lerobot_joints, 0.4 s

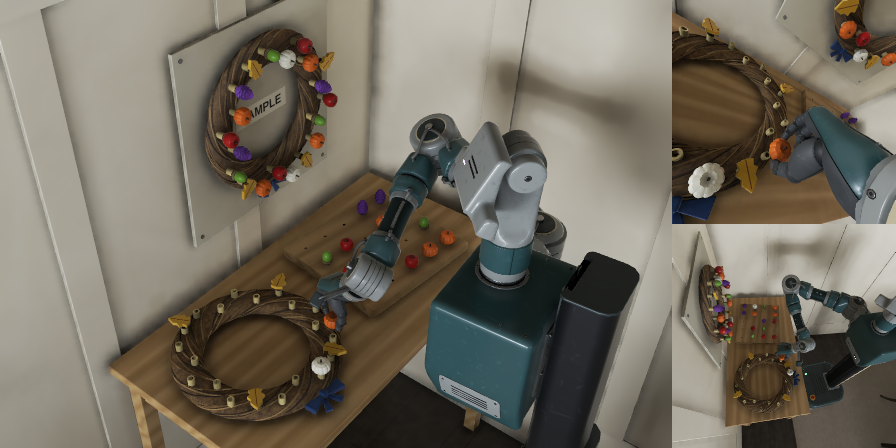R joints 92 37 -119 132 40 -92 129, 425 -98 104, 2 -2 -100, 90 -43 2, 21, tips 15 22 124, 15 72 125, 7 44 66, -10 41 59, -21 40 53. Torso joints 656. Base. Camera -247 903 1317, 43 -65 -62, -83 -56 0
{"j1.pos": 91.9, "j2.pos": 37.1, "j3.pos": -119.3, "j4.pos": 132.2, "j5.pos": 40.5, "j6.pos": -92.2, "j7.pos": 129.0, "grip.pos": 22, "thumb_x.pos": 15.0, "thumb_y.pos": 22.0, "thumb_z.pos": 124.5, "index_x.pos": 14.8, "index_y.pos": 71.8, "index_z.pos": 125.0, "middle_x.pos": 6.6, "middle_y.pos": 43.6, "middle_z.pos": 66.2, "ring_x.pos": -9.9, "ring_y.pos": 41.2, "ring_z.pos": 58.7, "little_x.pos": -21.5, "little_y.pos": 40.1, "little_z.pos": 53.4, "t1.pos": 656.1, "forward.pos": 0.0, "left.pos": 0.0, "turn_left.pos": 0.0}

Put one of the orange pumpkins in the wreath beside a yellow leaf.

{"j1.pos": 90.5, "j2.pos": 36.1, "j3.pos": -121.6, "j4.pos": 130.7, "j5.pos": 38.0, "j6.pos": -90.9, "j7.pos": 130.7, "grip.pos": 6, "thumb_x.pos": 14.0, "thumb_y.pos": 28.0, "thumb_z.pos": 123.5, "index_x.pos": 15.6, "index_y.pos": 66.3, "index_z.pos": 124.6, "middle_x.pos": 6.6, "middle_y.pos": 44.6, "middle_z.pos": 65.2, "ring_x.pos": -10.0, "ring_y.pos": 41.4, "ring_z.pos": 58.4, "little_x.pos": -21.5, "little_y.pos": 41.1, "little_z.pos": 52.4, "t1.pos": 653.8, "forward.pos": 0.0, "left.pos": -0.1, "turn_left.pos": 0.0}
